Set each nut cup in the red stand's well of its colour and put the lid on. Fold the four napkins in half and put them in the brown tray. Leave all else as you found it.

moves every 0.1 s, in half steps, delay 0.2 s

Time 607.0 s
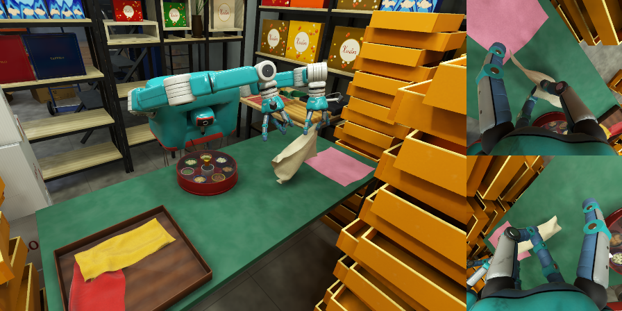C531 R544597454532591474442541570000t500478624i576500622m500481614r422500621e458561455 L587602478516596479559474424000t500500622i575500622m500487622r425500622e588571558

R503486495497500497500t500509498m500521508 L503488495
Rt500510498 L501492498
R500494500t500508499 L500494500498500501500
Rt500506499
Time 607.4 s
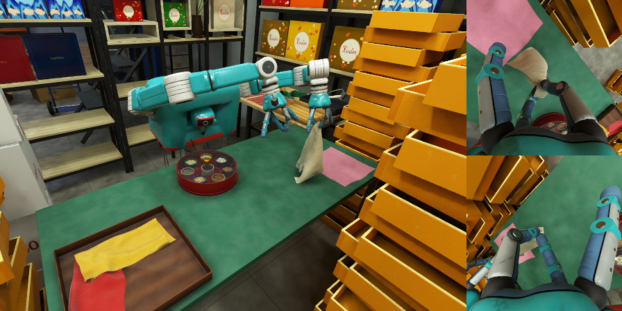C531 R545593452534590471443544570000t500483624i594500611m500494622r406500610e458560456 L589599475517596476558471424000t500500622i575500622m500487622r425500622e587570557

Rt500506500m500502501
Rt500506500
Rt500506499
Rt500506496i498500502m500492495r501500501
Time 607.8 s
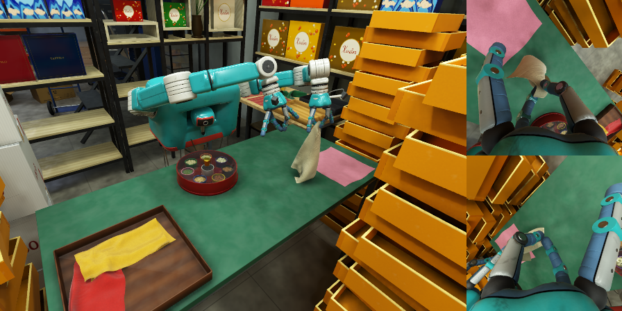C531 R546593452534589471444544570000t500491624i596500609m500503623r404500608e458560456 L589598475517595476558470424000t500500622i575500622m500487622r425500622e587570557

Rt500504497i496500504m500493496r502500502
hold
Rr503500503
Rr504500503
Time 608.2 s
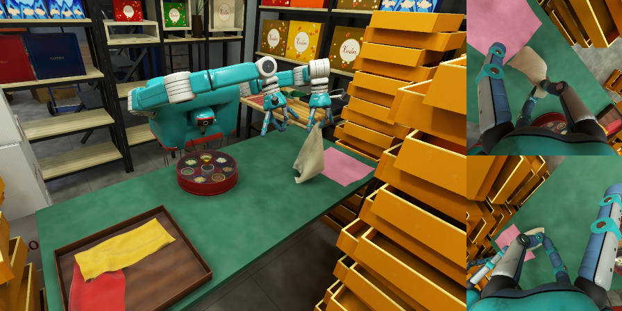C531 R546593452534589471444544570000t500494623i595500610m500503623r405500609e458560456 L589598475517595476558470424000t500500622i575500622m500487622r425500622e587570557

Ri499500501m500495497r505500504
Ri499500501r505500504
Rr504500503
Rr503500502
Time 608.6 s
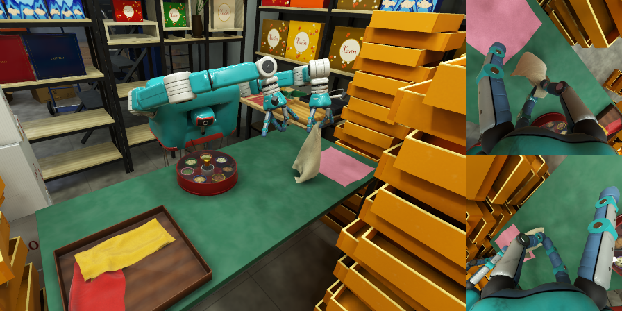C531 R546593452534589471444544570000t500493623i592500612m500503623r409500613e458560456 L589598475517595476558470424000t500500622i575500622m500487622r425500622e587570557

Rt500503498
hold
hold
hold
